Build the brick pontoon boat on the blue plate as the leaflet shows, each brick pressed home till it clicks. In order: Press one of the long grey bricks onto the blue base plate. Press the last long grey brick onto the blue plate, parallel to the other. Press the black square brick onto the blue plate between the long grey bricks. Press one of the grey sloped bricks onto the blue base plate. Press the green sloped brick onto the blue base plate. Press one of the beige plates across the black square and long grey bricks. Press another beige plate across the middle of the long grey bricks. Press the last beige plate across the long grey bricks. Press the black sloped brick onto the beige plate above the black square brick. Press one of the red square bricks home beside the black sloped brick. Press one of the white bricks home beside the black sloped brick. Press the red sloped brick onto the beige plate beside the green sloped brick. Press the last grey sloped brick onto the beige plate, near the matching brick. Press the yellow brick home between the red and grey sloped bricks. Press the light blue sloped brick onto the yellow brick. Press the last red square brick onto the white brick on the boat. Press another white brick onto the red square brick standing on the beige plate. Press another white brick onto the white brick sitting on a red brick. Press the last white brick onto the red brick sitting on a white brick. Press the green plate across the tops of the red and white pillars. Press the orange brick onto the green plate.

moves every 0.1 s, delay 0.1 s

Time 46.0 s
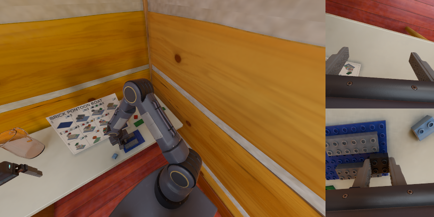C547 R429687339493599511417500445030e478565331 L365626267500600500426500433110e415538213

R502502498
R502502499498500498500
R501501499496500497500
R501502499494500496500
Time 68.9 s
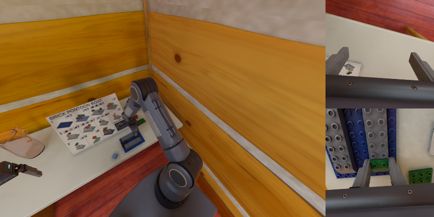C547 R446692361499600500444500583030e482568337 L365626267500600500426500433110e415538213

R501510499
R501510499
hold
R501506499
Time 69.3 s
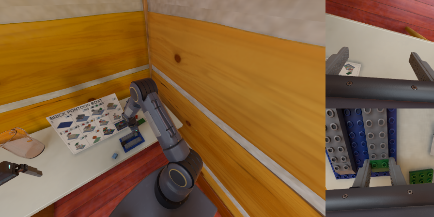C547 R446693361500600500444500583030e482568338 L365626267500600500426500433110e414538214

R501501499
hold
hold
hold
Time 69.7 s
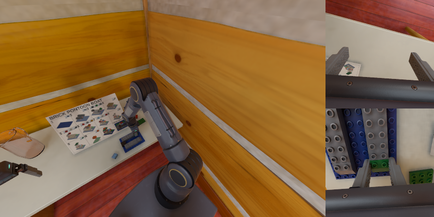C547 R447692361500600500444500583030e482568337 L365626267500600500426500433110e415538213

hold
R501500499500500500513
R501499499
hold
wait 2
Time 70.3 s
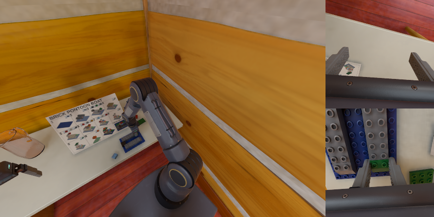C547 R447692360500600500444500583041e482568337 L365626267500600500426500433110e415538213

hold
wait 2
R500489500500500500540
R502479501500500500540e511488498
R508475508500503500540
